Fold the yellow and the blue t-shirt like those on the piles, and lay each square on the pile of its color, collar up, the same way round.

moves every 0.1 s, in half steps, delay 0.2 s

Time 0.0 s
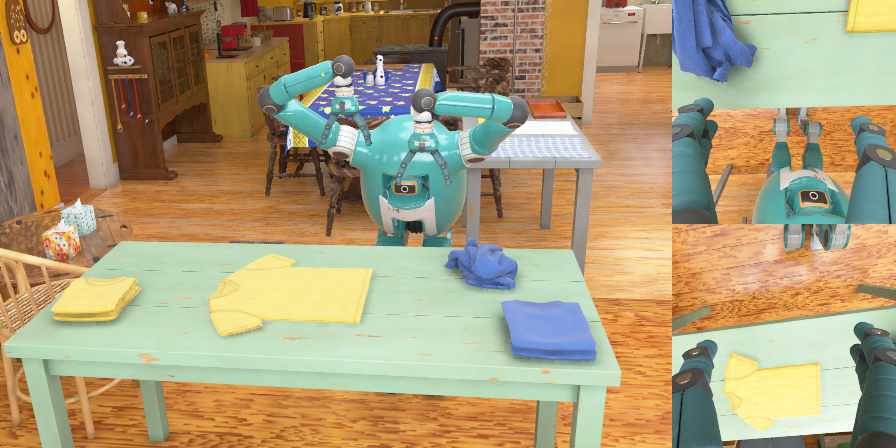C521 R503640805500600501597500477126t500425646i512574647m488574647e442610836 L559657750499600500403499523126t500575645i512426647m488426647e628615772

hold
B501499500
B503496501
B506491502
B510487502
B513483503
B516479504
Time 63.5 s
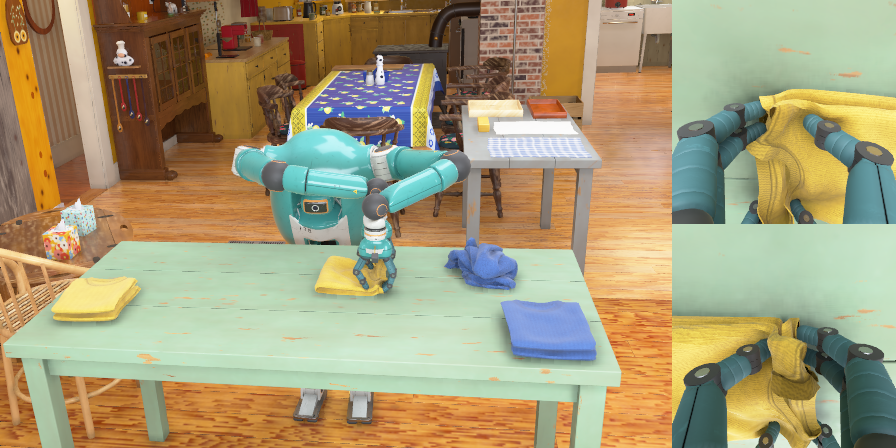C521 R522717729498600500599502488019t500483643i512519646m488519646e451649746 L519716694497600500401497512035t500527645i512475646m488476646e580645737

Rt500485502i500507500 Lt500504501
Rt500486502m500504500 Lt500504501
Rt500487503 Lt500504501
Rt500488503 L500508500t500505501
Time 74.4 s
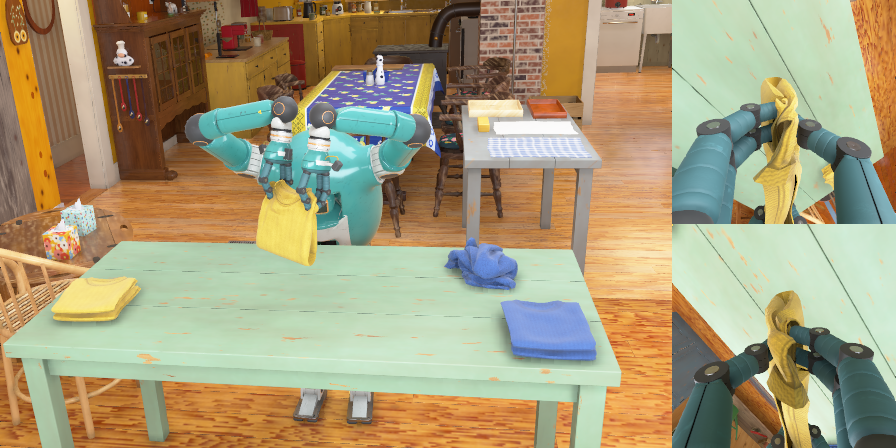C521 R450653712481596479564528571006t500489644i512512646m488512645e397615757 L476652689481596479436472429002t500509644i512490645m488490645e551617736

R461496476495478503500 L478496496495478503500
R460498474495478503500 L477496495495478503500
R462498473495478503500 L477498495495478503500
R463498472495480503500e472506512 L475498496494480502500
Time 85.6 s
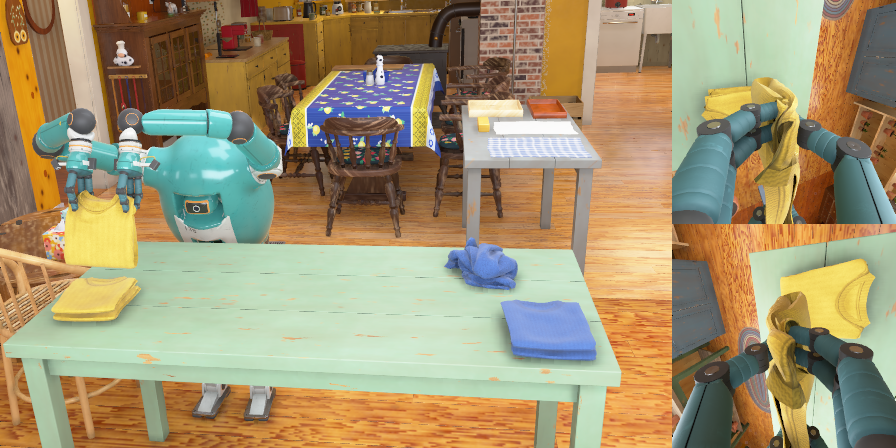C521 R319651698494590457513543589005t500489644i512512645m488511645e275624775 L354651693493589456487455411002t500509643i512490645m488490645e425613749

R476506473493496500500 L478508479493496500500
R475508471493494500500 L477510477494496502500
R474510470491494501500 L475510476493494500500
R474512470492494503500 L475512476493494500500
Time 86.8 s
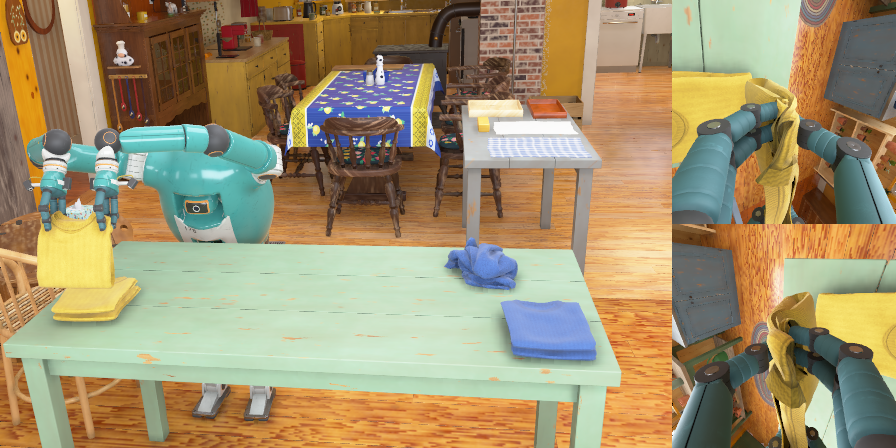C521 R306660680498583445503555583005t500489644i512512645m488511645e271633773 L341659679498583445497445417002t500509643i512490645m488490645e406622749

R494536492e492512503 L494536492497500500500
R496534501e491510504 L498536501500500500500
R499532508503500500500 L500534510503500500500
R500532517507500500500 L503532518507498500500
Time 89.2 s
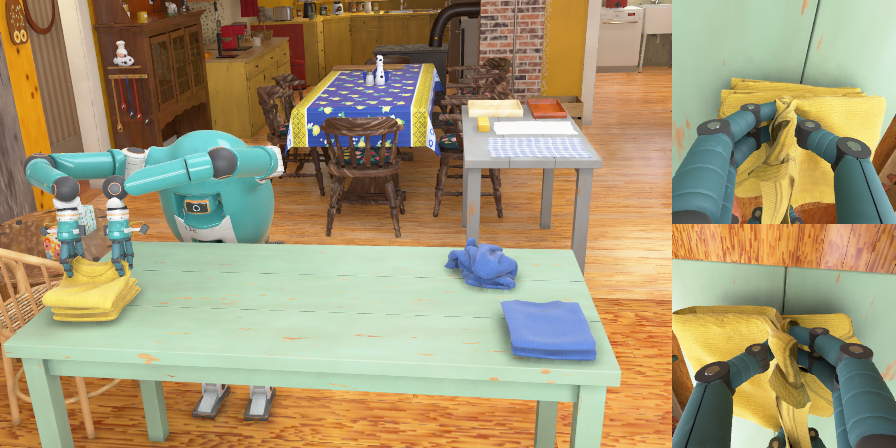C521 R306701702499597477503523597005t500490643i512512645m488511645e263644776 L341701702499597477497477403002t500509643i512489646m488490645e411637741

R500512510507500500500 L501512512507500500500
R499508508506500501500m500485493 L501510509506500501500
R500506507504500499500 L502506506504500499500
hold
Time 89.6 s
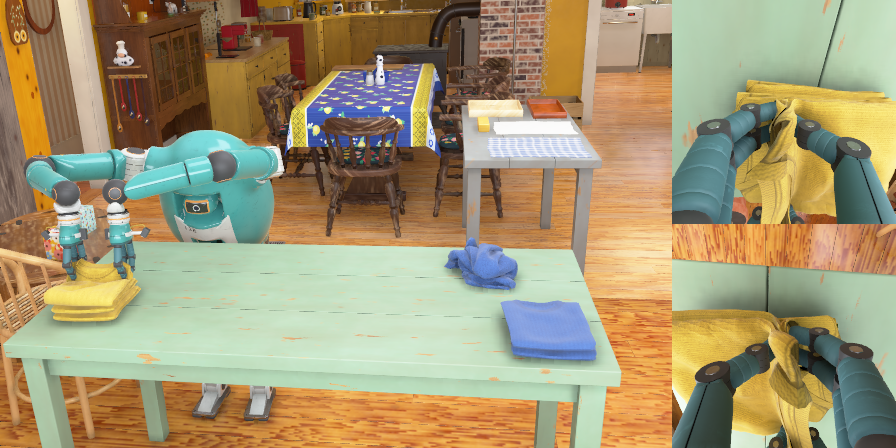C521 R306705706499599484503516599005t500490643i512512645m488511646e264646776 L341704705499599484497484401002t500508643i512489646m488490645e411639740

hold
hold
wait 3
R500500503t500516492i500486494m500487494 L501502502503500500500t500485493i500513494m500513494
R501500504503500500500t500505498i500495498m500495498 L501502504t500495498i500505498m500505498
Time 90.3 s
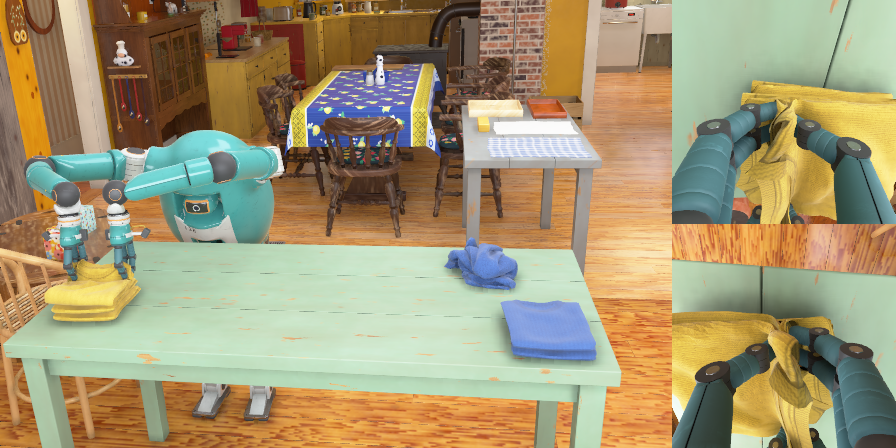C521 R306705707500599486503514599005t500490643i512512645m488511646e264646776 L341704706499599486497486401002t500508643i512489646m488489645e411639740

R499498506t500495501i500503500m500504500 L502500506t500506502i500497501m500496501
R499498506503500500500t500491502i500506501m500507501 L500498507502498499500t500510502i500494501m500494501
R499496506504500499500t500488502i500509501m500509501 L500498507504500499500t500513502i500491500m500490501
R501496504t500490502i500507501 L500498507i500493500m500493501
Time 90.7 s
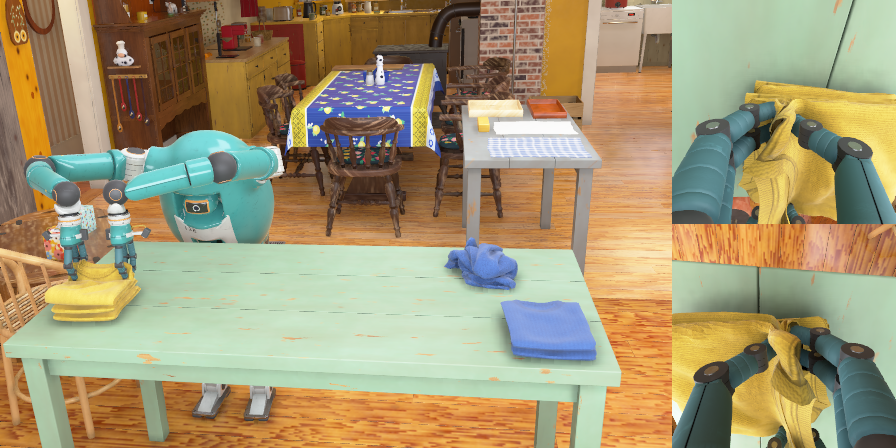C521 R306705708499599487503513599009t500487644i512514646m488513646e263646776 L341704707499599487497487401007t500512644i512487646m488488646e411639740

R502498506t500491500i500506500m500506500 L501498504503500500500t500511501i500493500m500493500
R502498506502500499500t500496500m500504500 L499496506t500509500
R502498506504500499500t500497500i500505500m500505500 L499498506503500500500i500495500m500495500
R501498504t500497500i500505500m500505500 L499498506t500502500i500495500m500495500
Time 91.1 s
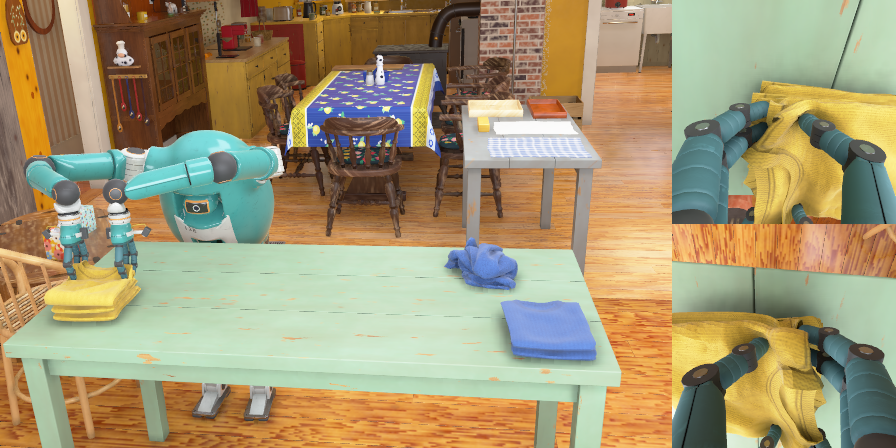C521 R306705709500599489503511599029t500475646i512522647m488521647e263645776 L341704708499599490497490401028t500525646i512479647m488479647e411639740

R501500504t500496500i500505500m500505500 L502500506503500498500t500501500i500495500m500495500
R500500507503500500500i500504500 L500500507t500502500i500494500m500494500
R500500507t500495500i500505500m500505500 L499500506503500500500t500503500i500495500m500495500
R501500504502500499500 L499500506t500503500i500496500m500496500
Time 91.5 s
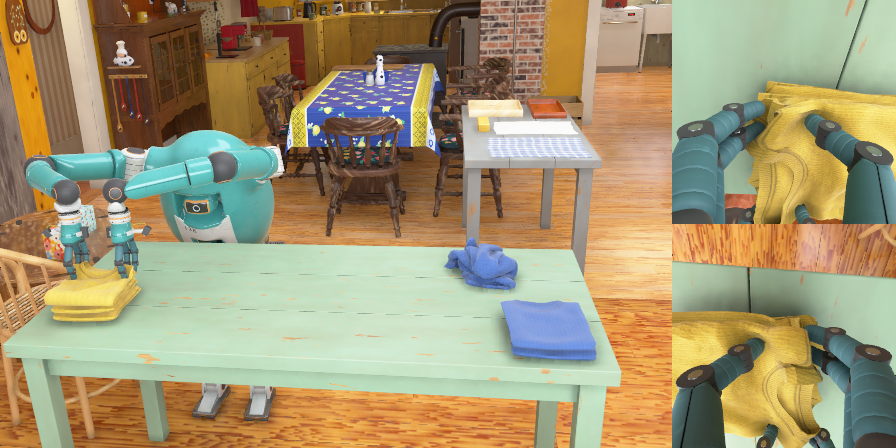C521 R306704710500600491503509600038t500472646i512527647m488527647e263645776 L341703710500600492497492400038t500529645i512473647m488474647e411639740

R499500506503500500500t500495500i500505500m500506500 L502500506503500500500t500504500i500496500m500495500
R499500506503500500500m500504500 L500500507t500504500i500496500
R502500506503500500500t500495500i500506500m500505500 L499500506503500500500t500505500i500495500m500495500
R500500507504500499500i500504500 L499500506504500499500
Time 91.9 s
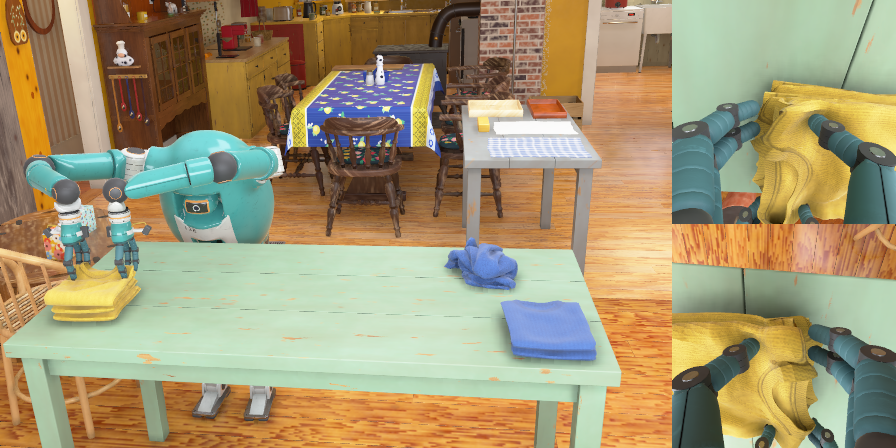C521 R306704712499600493503507600048t500467646i512532647m488532647e263645776 L341703711500600493497493400047t500533645i512468647m488468647e411639740

R500500507t500494500i500506500m500506500 L502500506t500505500i500494500m500494500
R501502504502500499500t500496500i500504500m500504500 L500500507i500496500m500496500
R501500504502500499500t500494500i500506500m500506500 L499500506503498500500t500506500i500494500m500494500
R501500504503500500500 L501500504
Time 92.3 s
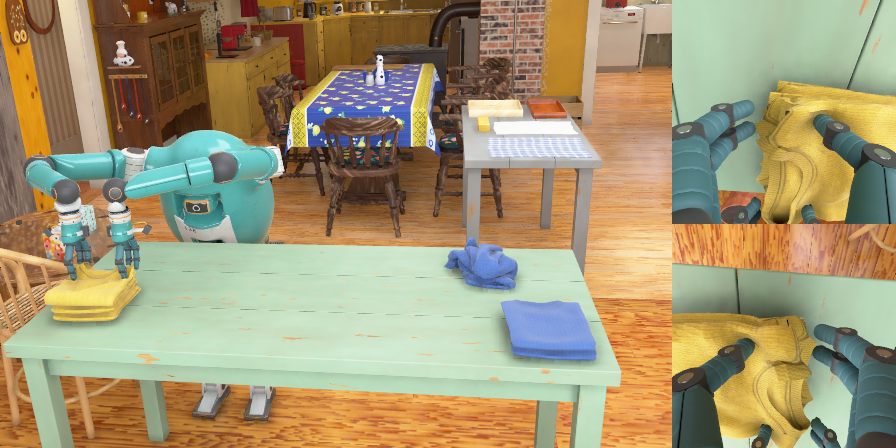C521 R306704713500600495503505600058t500462646i512537647m488537647e263645776 L341703712500600495497495400058t500538645i512463647m488463647e411639740

R500500503 L501500504502500499500
hold
hold
hold
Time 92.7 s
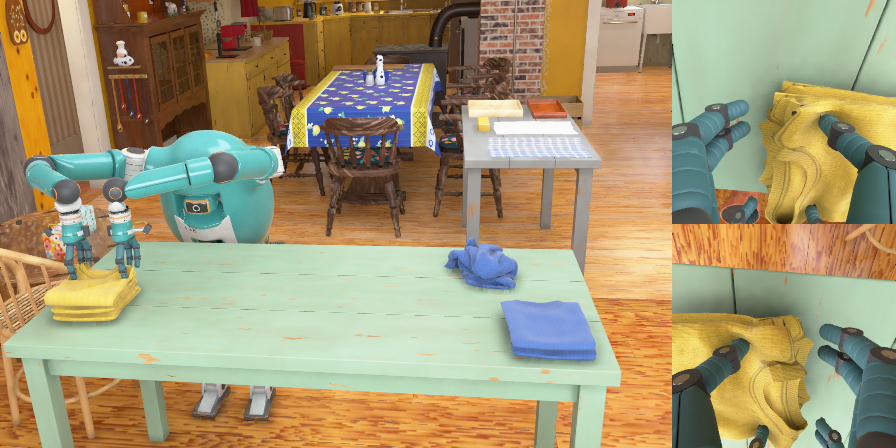C521 R307704714500600497503503600067t500457646i512542647m488541647e263645776 L341703713500600497498497400067t500543645i512459647m488459647e412639740

hold
R501488502 L500488500
R501472502497500500500 L500472500498500501500
R501454502 L500454500497500502500
R501440504496500501500e501468509 L501440502495502503500
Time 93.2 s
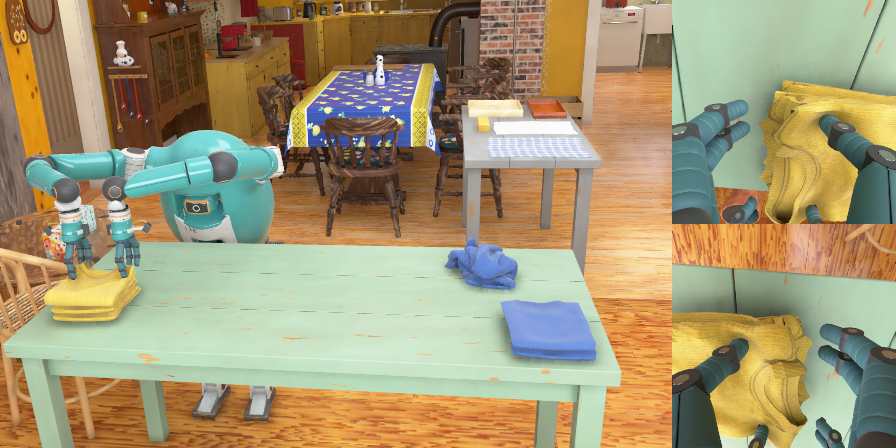C521 R307702714500600496503504600068t500457646i512542647m488542647e263645776 L341701713500600497498497400067t500543645i512459647m488459647e411639740

R501434504493504500500 L503436500491504501500
R501432504488506501500 L504434499490506500500e508456514
R499434506488506501500 L506434498490508500500
R499434506488506501500 L509436496488506501500
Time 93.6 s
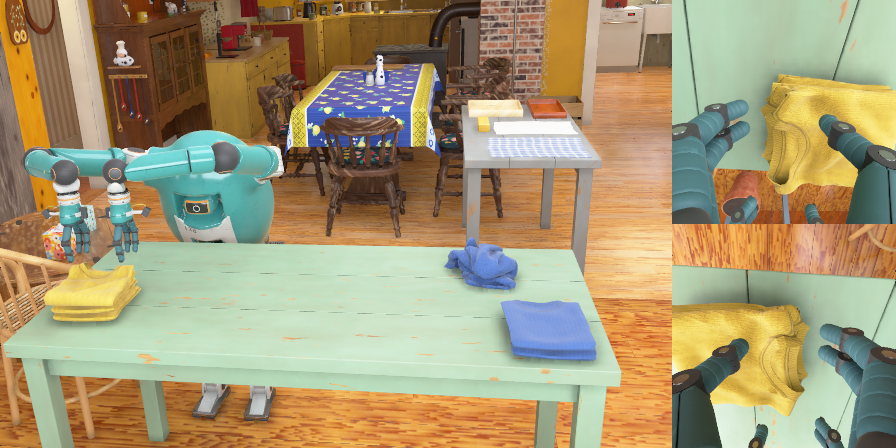C521 R307689714500600491505509600068t500457646i512542647m488542647e263639779 L342689713499600491495491400067t500543645i512459647m488459647e413632742

R499436506488508501500 L511438495488506501500
R500434507488508501500 L513436494488508501500
R500434507488506501500 L514436492488508501500
R497438507488506501500 L516440491488506501500
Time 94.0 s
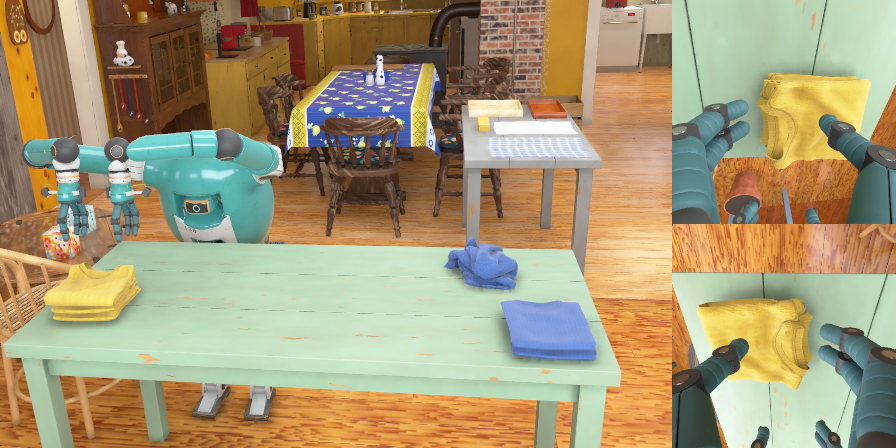C521 R306674716498598482510518598068t500457646i512542647m488542647e262634782 L344674712497598483490483402067t500543645i512459647m488459647e416624745

R499450506491506501500 L514452492490504500500
R500466503496504501500e503482508 L511468495493504500500
R500484500 L505486497
hold
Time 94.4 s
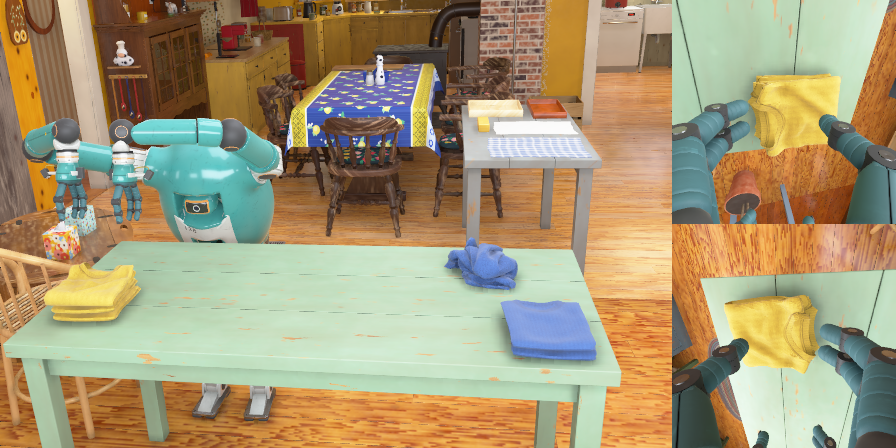C521 R306662717497597475514526596068t500457646i512542647m488542647e262630785 L347662711496597475486475404067t500543645i512459647m488459647e419617747

R500502500500500500500
hold
Rt500499500i500501500m500501500 L500500500
R502500506499504498500
R506502513498510497500t500497500i500503500m500503500
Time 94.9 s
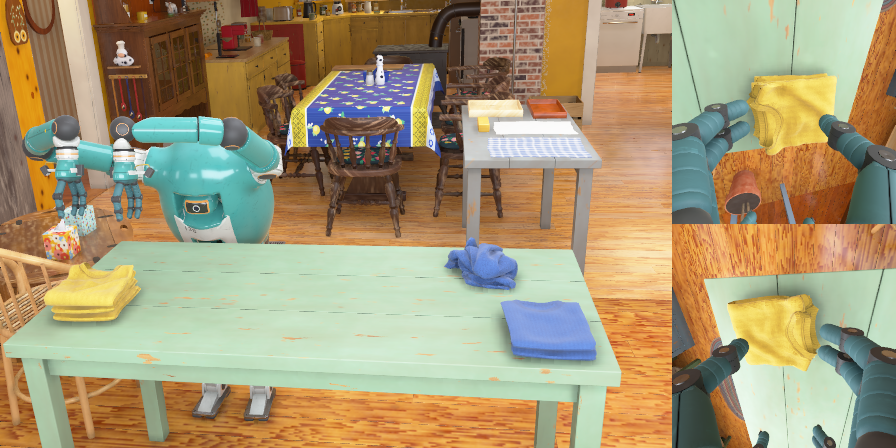C521 R306661717496597474514526596068t500457646i512542647m488542647e262628785 L347661710496597474485474405067t500543645i512459647m488459647e420616747

R511504522497516495500t500498500
R512506528495520493500t500496500i500504500m500504500
R517510534494526492500i500504500m500504500
R521512539495530489500t500496500i500504500m500504500
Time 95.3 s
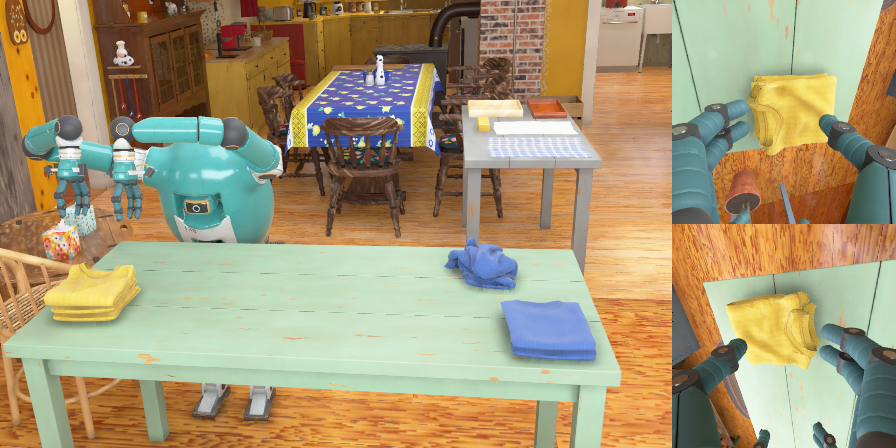C521 R307661719497596473522527594072t500455646i512544647m488543647e261628787 L347661710496597474485474405067t500543645i512459647m488459647e420616747

R522516541495532489500t500496500i500504500m500505500
R521518539495534489500t500496500i500504500
R520522535493534490500t500495500i500505500m500505500
R519524531493534490500t500497500i500503500m500503500
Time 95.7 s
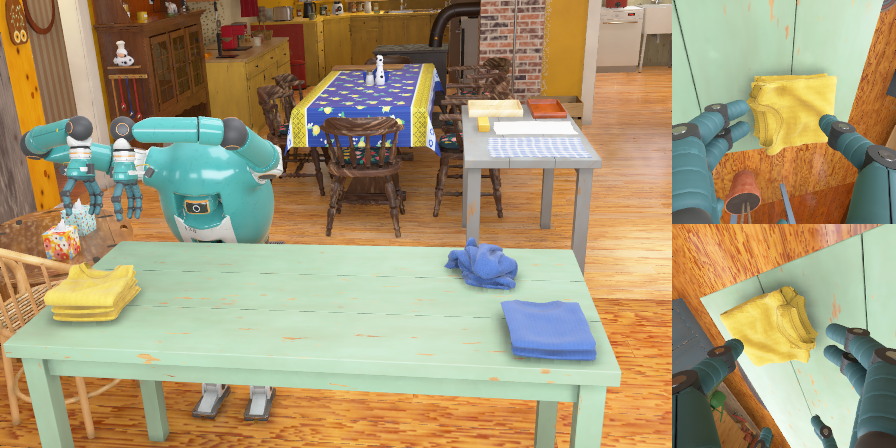C521 R312664728497595469544529585080t500451646i512548647m488548647e257629791 L347661710496597474485474405067t500543645i512459647m488459647e420616747

R518526526495534489500t500495500i500505500m500505500e495496511
R518526522494534487500t500497500i500503500m500503500
R517526517494532487500t500494500i500506500m500506500
R516528513494532487500t500498500i500503500m500503500
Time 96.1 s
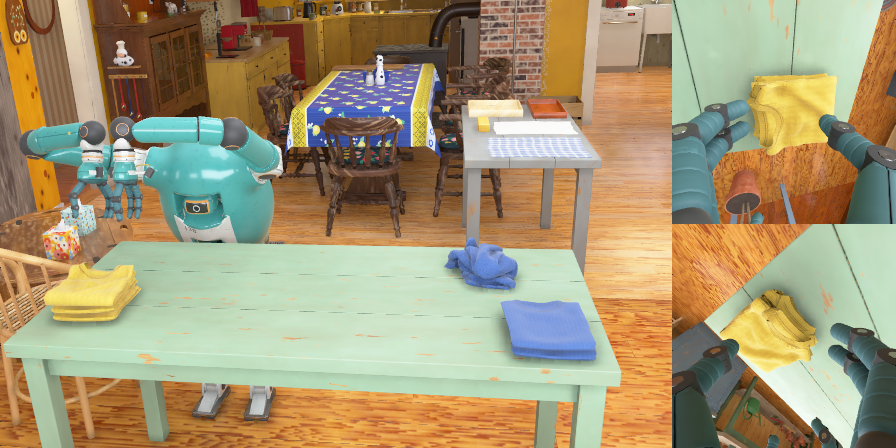C521 R316669735495594465566529569089t500446646i512552647m488552647e256629794 L347661710496597474485474405067t500543645i512459647m488459647e420617747

R515532511492532489500t500493500i500507500m500507500
R516536508492532486500t500497500i500503500m500503500
R515540507491532484500t500492500i500507500m500507500
R515544507490532485500t500498500i500502500m500502500
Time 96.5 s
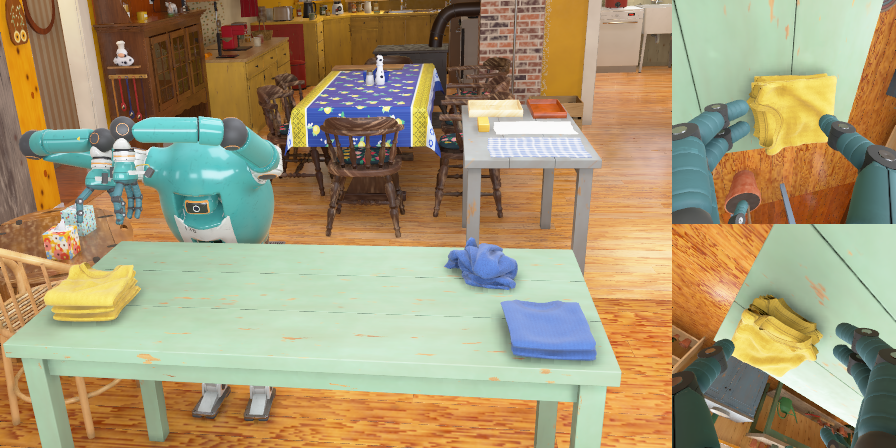C521 R319676738494592461584526548099t500442646i512557647m488557647e256629793 L347661710496597474485474405067t500543645i512459647m488459647e420617747

R515550507491532487500t500492500i500508500m500508500
R515552504492532486500t500498500i500503500m500503500
R514556502491530484500t500494500i500508500m500508500e503518483
R512558504491530484500t500498500i500503500m500502500e506518481
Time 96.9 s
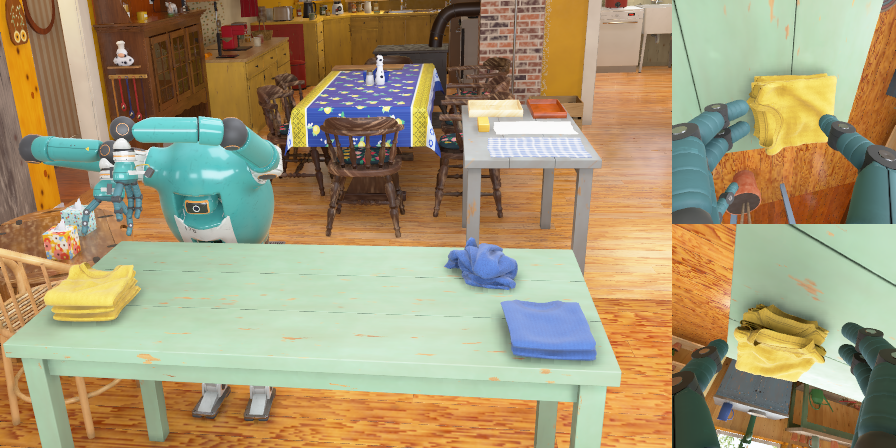C521 R322685740494590456595518525111t500435646i512563647m488563647e256633791 L347661710496597474485474405067t500543645i512459647m488459647e420617747

R511550502491526487500t500494500i500506500m500506500
R510542500493522490500t500497500i500502500m500502500
R507532500497516492500t500495500i500504500m500504500
R504520499497510495500
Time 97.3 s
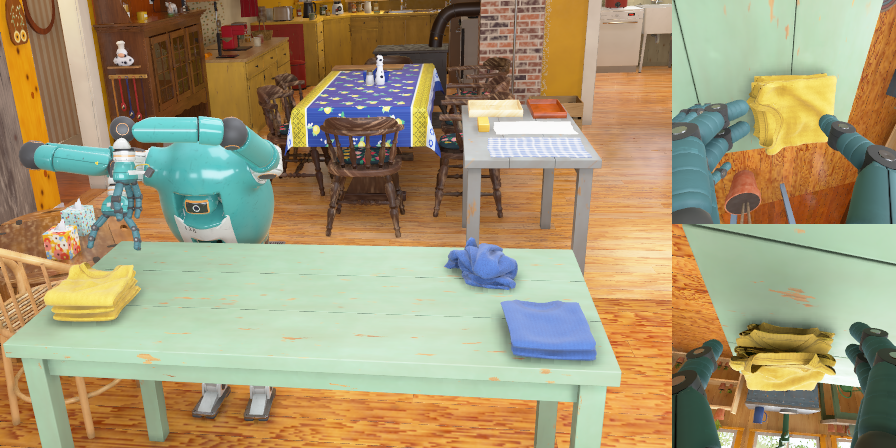C521 R325697740494587452600508502123t500430646i512570647m488570647e257637787 L347661710496597474485474405067t500543645i512459647m488459647e420616747

R503510500
R500504500500502500500
hold
hold
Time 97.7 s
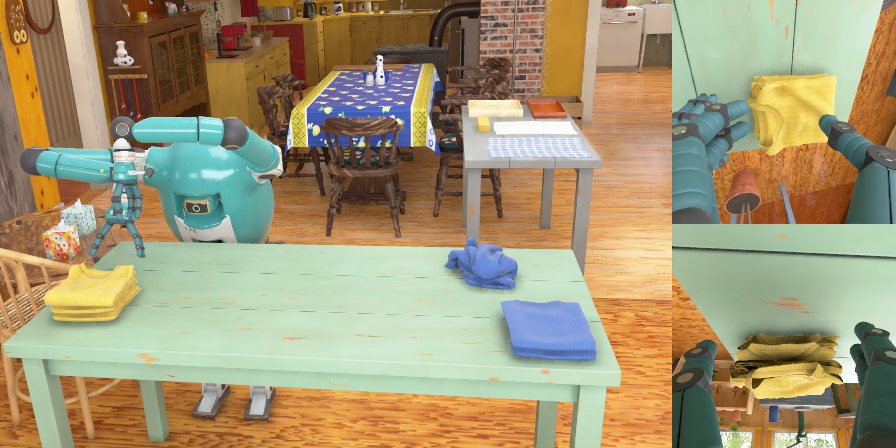C521 R327702740493586450600504493126t500425646i512574647m488574647e258640784 L347661710496597474485474405067t500543645i512459647m488459647e420616747

R503490505503498500500t500501500i500499500m500499500 L513502501502500499500
R507480507507496500500t500503500i500497500m500497500 L530502501
R514466510510494500500t500506502i500495501m500496501 L550506501504500499500
R519458513516492501500t500502500i500498500m500498500 L566508503507500500500t500499500i500501500m500501500
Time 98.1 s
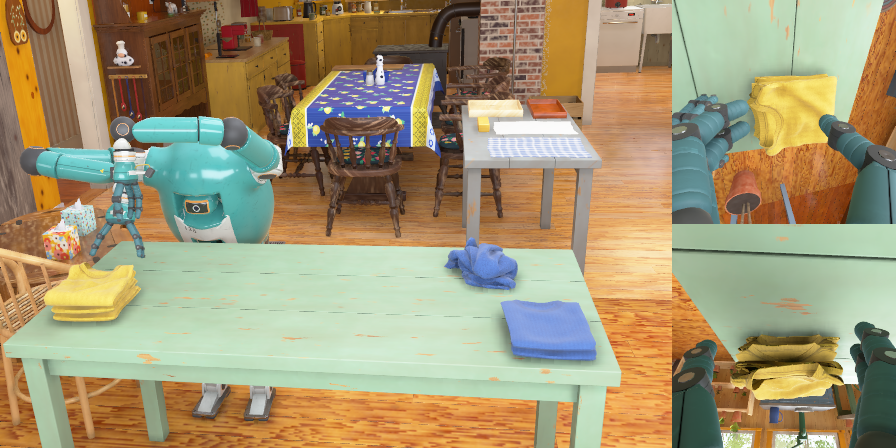C521 R327702741493587451600505493126t500425646i512574647m488574647e259639783 L348661710496597475485474404067t500543645i512459647m488459647e421616747

R525452514518488502500t500503501i500498501m500498501 L580510502509500499500
R528450515520488501500t500510502i500493502m500492502 L587510502509500499500
R529452514521488502500t500502499i500497499m500497499e525468487 L588510504509498499500e581502504
R530456511520488503500t500501498 L589510505509498499500
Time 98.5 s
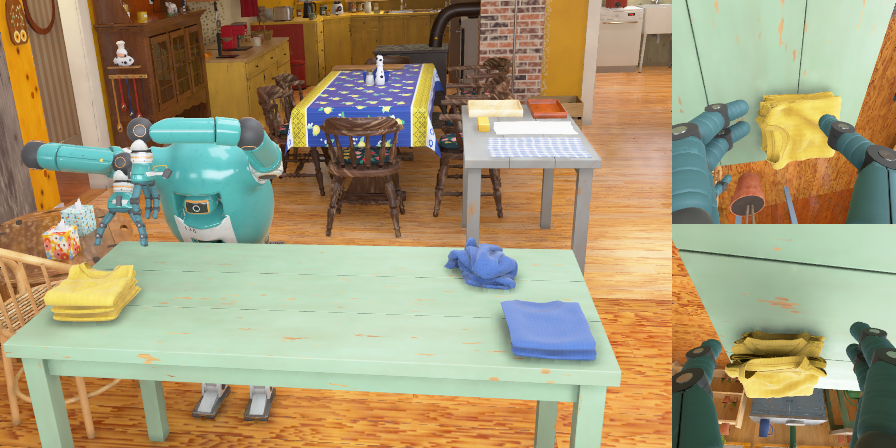C521 R331693743495592460600506500124t500429647i512570647m488570647e261634783 L362663711496598479485478404066t500542645i512459647m488459647e435617745

R532462507518486502500t500499498i500500498m500500498 L588510504509500499500t500496500i500503500m500503500
R531466502517484500500t500501499i500498499m500498499 L590510503510500497500t500499500i500501500m500501500
R532468500514484500500t500503500i500496500m500496500 L588510504509500496500t500496500i500503500m500503500
R534470500514482500500t500504500i500495500m500495500 L587510505508500497500t500499500i500501500m500501500
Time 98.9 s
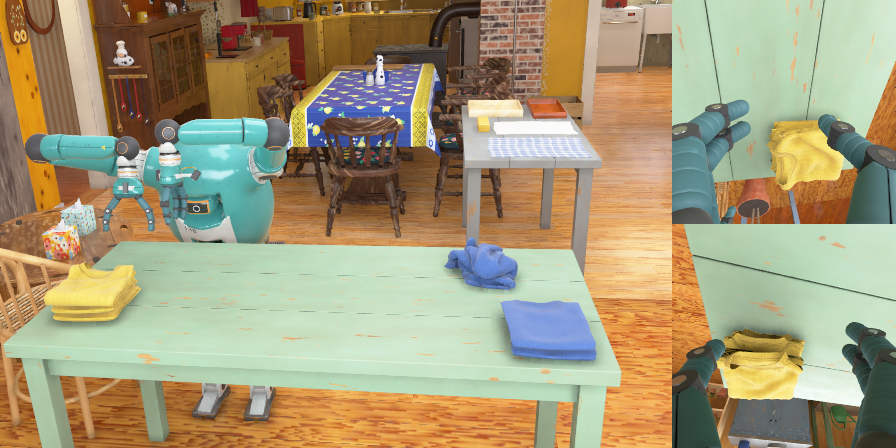C521 R337683746497596474599507511116t500433646i512566647m488566647e267629779 L382665712497599485486484402065t500542645i512460647m488460647e453618747

R537472501514480500500t500504500i500495500m500495500 L588510504509500499500t500500499
R538474498514482502500i500495500m500496500 L587510502509500499500t500501500e565512525
R541478496514482502500t500502500i500495500m500495500 L588510504509500499500e562512529
R541480496514482500500t500502500i500495500m500495500 L588510504509500499500t500500501e558514530
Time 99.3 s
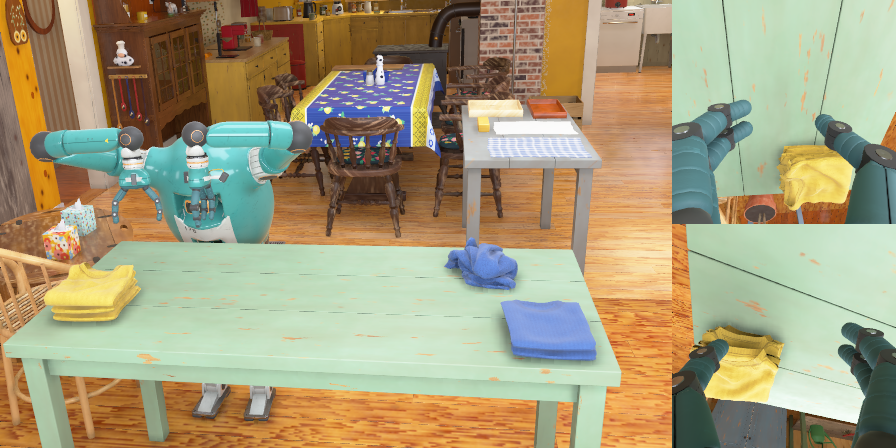C521 R345677747500599485597504525107t500437646i512561647m488561647e273627774 L402667713498600491485491401061t500539645i512461647m488461647e469622751

R538484495512484499500t500503500i500495500m500495500 L581512504508500497500t500499500
R535488495510484500500t500503500i500496500m500496500 L570508502508500497500
R527492496508488501500t500503500 L553506502506500498500
R518496497506494501500t500503500 L534504500
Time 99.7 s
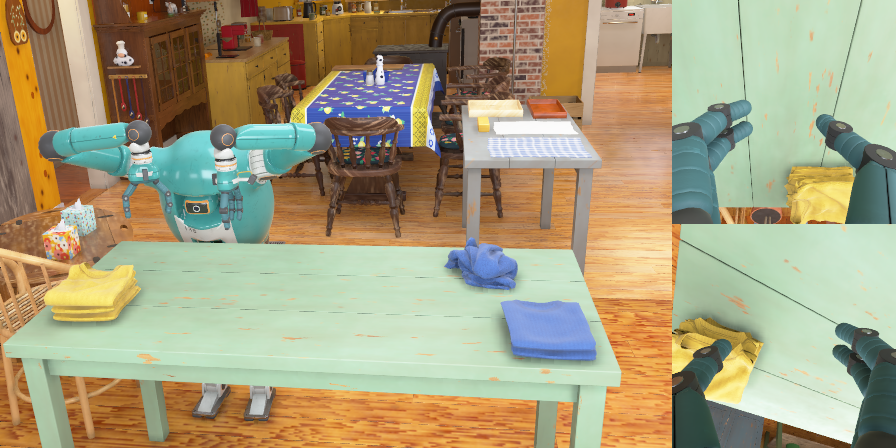C521 R354672746500600495592502539098t500440646i512556647m488555647e283625769 L421670714499600497485497401061t500540646i512461647m488461647e482625757

R509498499502496499500t500504500 L517502500502500499500
Rt500504500i500496500m500496500
Rt500510500i500491500m500491500
Rt500501500i500498500m500498500
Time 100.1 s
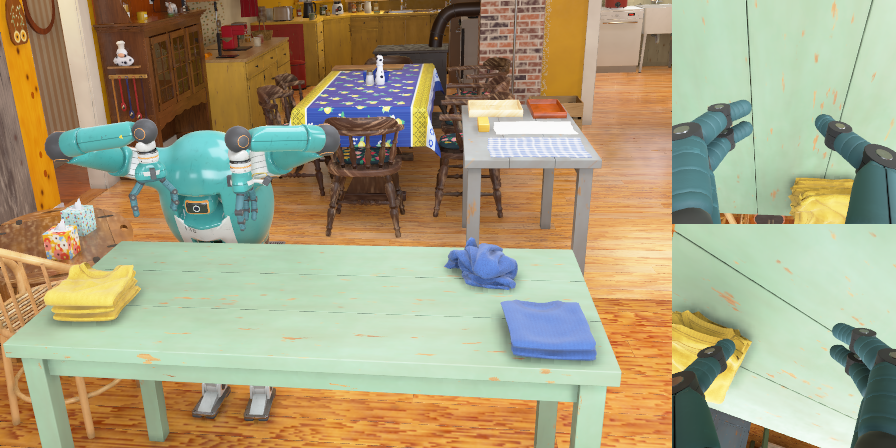C521 R358671746500600500589500545093t500444646i512553647m488553647e288625766 L430671715500600500485500401060t500539645i512461647m488461647e487627760

Ri500503500m500503500
B500501500
B500503500
B499505500
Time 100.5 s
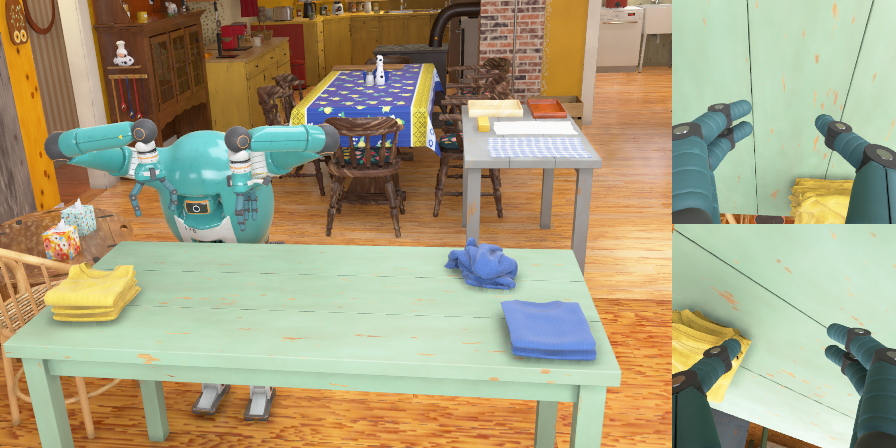C521 R358671746500600500589500545085t500448646i512550647m488549647e287625766 L430671715500600500485500401060t500539645i512461647m488461647e487627760

B499506500
B498508500
B498510500
B498512500
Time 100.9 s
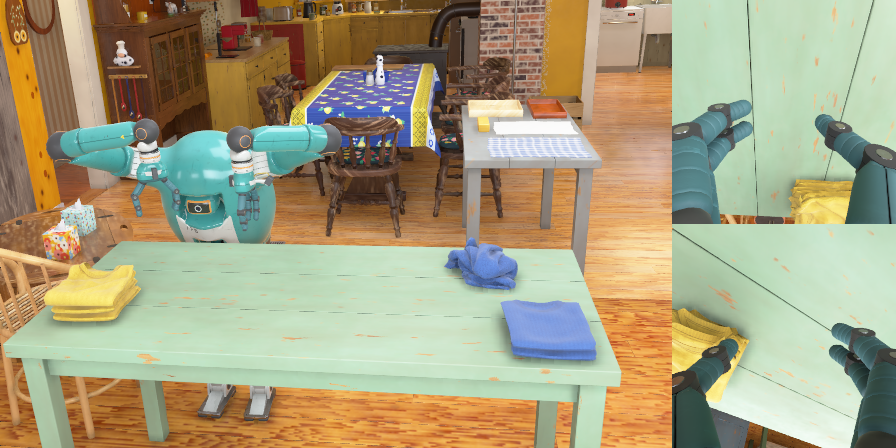C521 R360671746500600500589500545089t500446646i512553647m488553647e289625766 L431671715500600500485500401060t500539645i512461647m488461647e488627760

B498514500
B497516500
B497517500
B497519500
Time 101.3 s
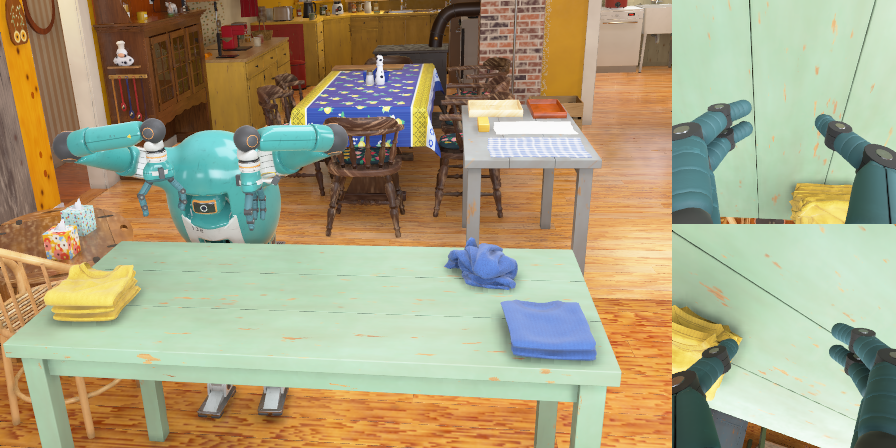C521 R365671746500600500589500545089t500446646i512553647m488553647e295625766 L437671715500600500485500401060t500539645i512461647m488461647e494627760

B496520500
B496522500
B496524500
B496525500
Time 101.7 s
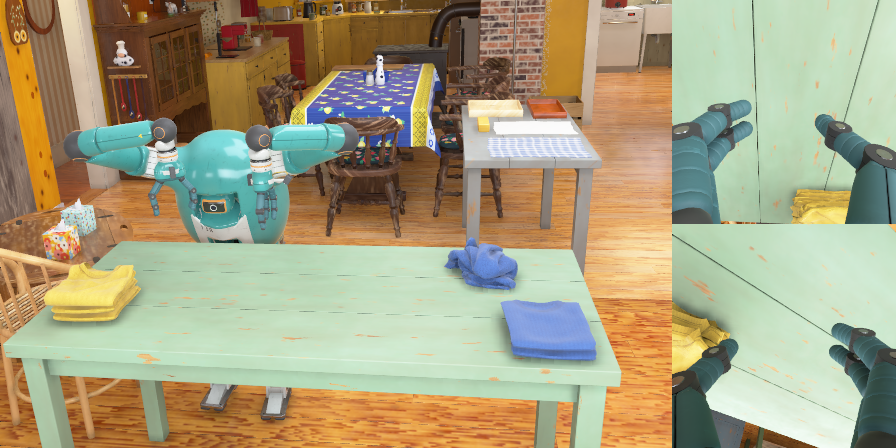C521 R374671746500600500589500545089t500446646i512553647m488553647e303625766 L445671715500600500485500401060t500539645i512461647m488461647e502627761

B495526500
B495528500
B495530500
B494531501
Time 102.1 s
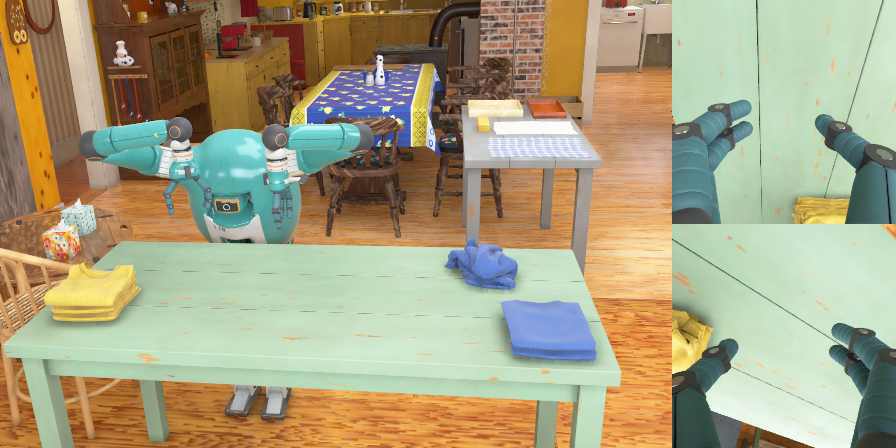C521 R385671746500600500589500545090t500446646i512553647m488553647e314625767 L456671715500600500485500401060t500539645i512461647m488461647e513627761

B494531501
B494532500
B494534500
B494535500
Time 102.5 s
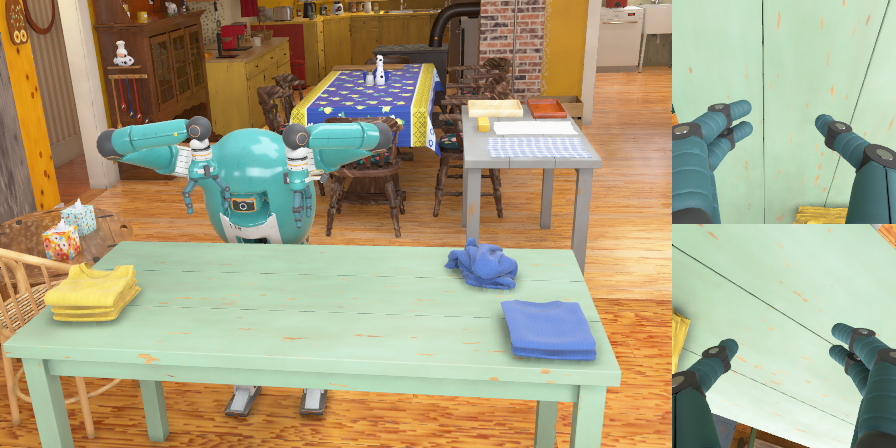C521 R399671747500600500589500545090t500446646i512553647m488553647e328625767 L470671716500600500486500401060t500539645i512461647m488461647e527627762

B494536500
B494536500
B494537500
B493538500
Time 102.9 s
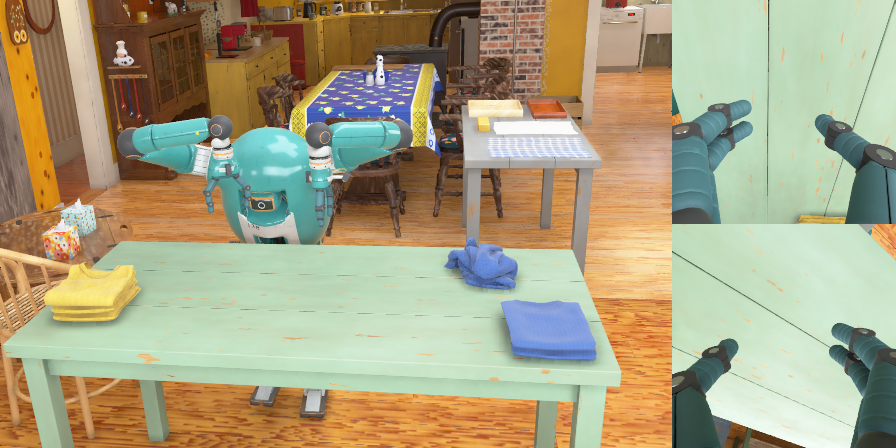C521 R415671747500600500589500545090t500446646i512553647m488553647e344625767 L486671716500600500485500401060t500539645i512461647m488461647e543627762

B493539500
B493539500
B493539500
B493540500
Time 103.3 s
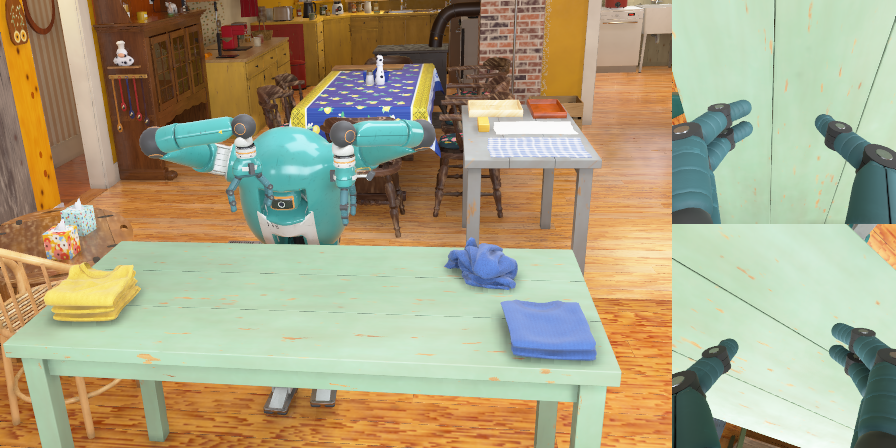C521 R432671748500600500589500545090t500446646i512553647m488553647e361625768 L503671717500600500485500401060t500539645i512461647m488461647e560627763

B493540500
B493539501
B493539501
B493540500
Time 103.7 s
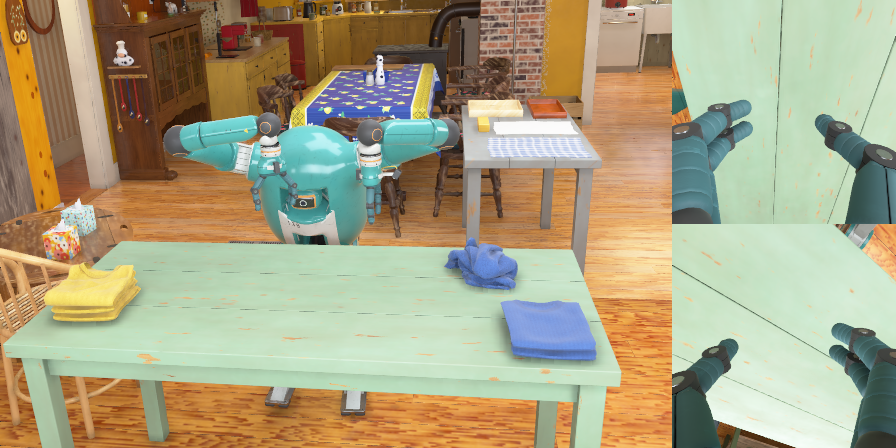C521 R450671748500600500589500545090t500446646i512553647m488553647e379625769 L521671717500600500485500401060t500539645i512461647m488461647e578627763

B493540500
B493540500
B493539500
B493538500
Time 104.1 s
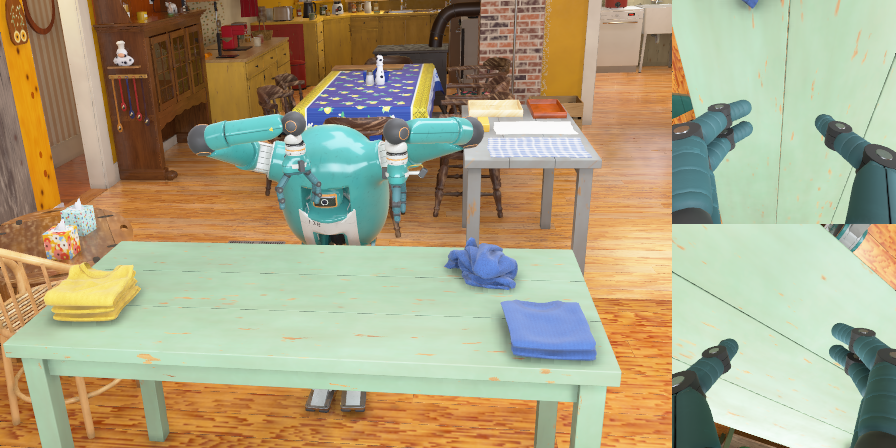C521 R468671749500600500589500545090t500446646i512553647m488553647e397625769 L539671718500600500486500401060t500539645i512461647m488461647e596627764

B493538500
B493538500
B494538500
B494537500
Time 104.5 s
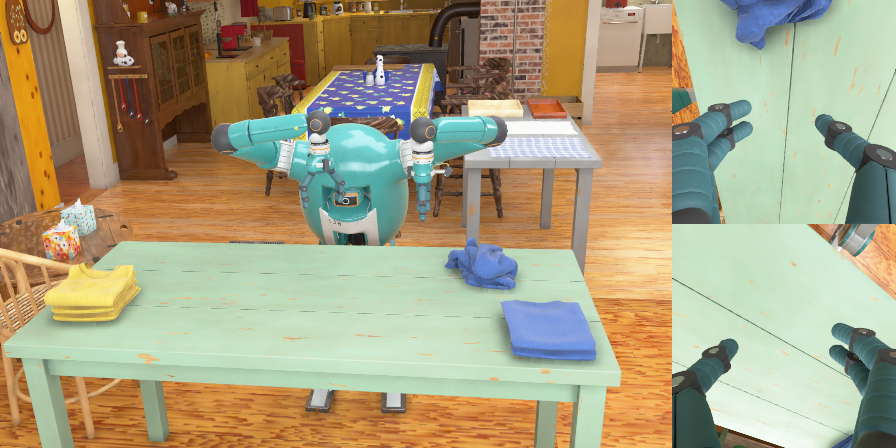C521 R485671749500600500589500545090t500446646i512553647m488553647e415625770 L557671719500600500486500401060t500539645i512461647m488461647e614627765

B494536500
B494535500
B494533500
B494532501
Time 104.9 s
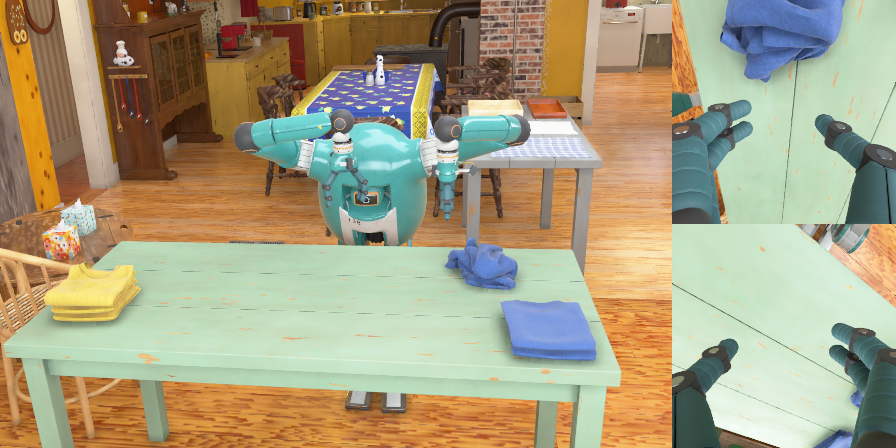C521 R502671750500600500589500545090t500446646i512553647m488553647e431625770 L574671719500600500486500401060t500539645i512461647m488461647e630627765

B494532501
B494530500
B495529500
B495528500
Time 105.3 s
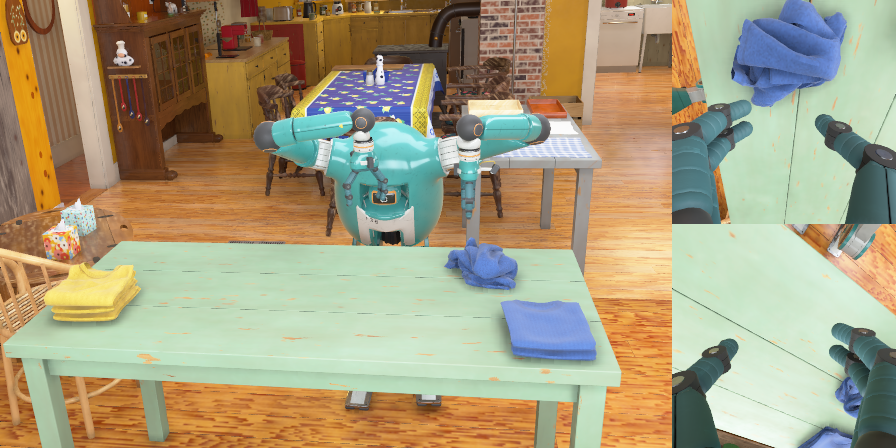C521 R517671750500600500589500545090t500446646i512553647m488553647e446625770 L589671720500600500486500401060t500539645i512461647m488461647e646627766

B495526500
B496525500
B496523500
B496522500
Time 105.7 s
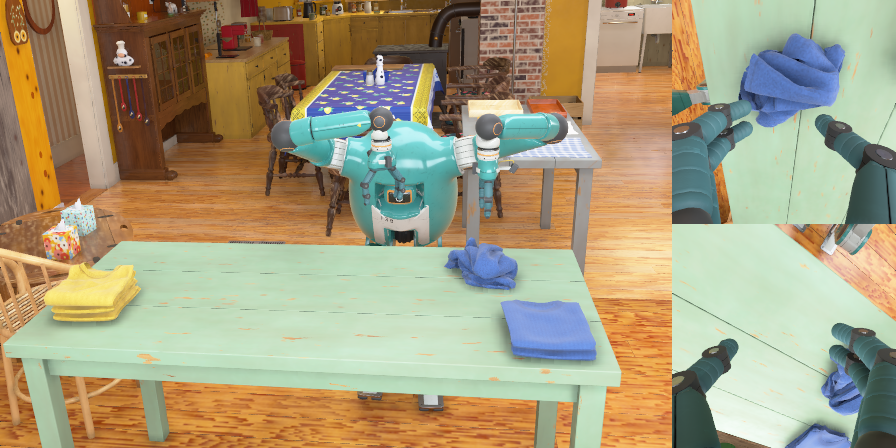C521 R530671751500600500589500545090t500446646i512553647m488553647e459625771 L601671720500600500486500401060t500539645i512461647m488461647e658627766

B497520500
B497518500
B497517500
B497516500
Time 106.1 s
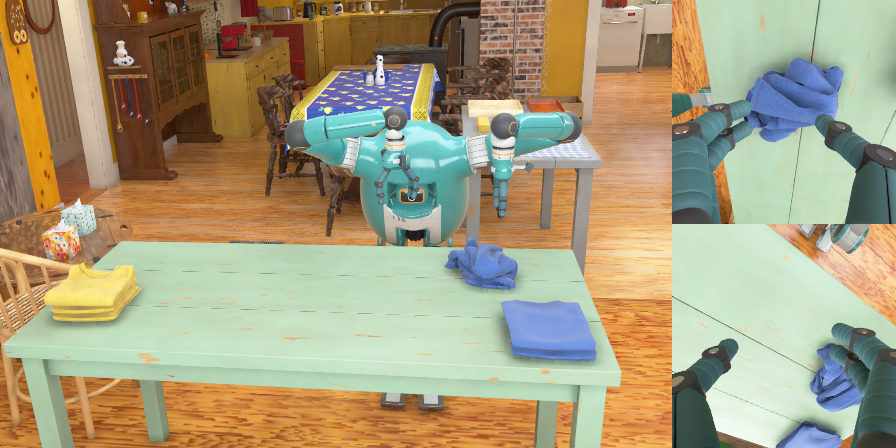C521 R540671751500600500589500545090t500446646i512553647m488553647e469625771 L611671721500600500486500401060t500539645i512461647m488461647e668627766

B497514500
B498511500
B499509500
B499508500
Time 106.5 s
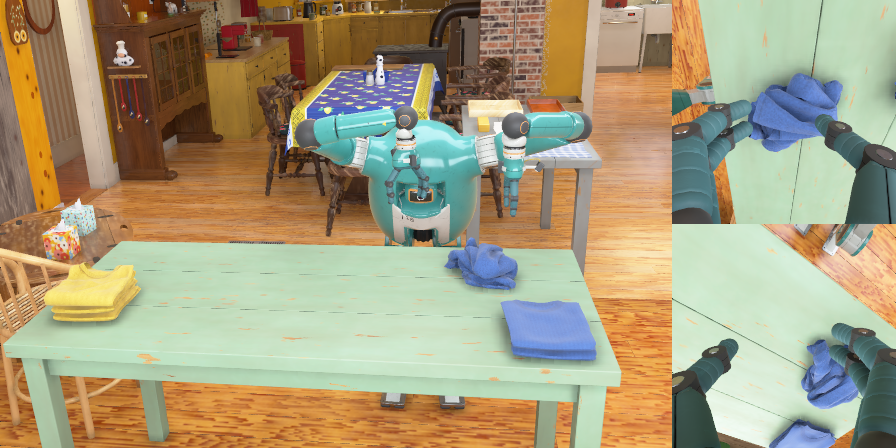C521 R547671751500600500589500545090t500446646i512553647m488553647e476625771 L619671721500600500486500401060t500539645i512461647m488461647e675627767

L500500500 B499507500
B499505500
hold
hold
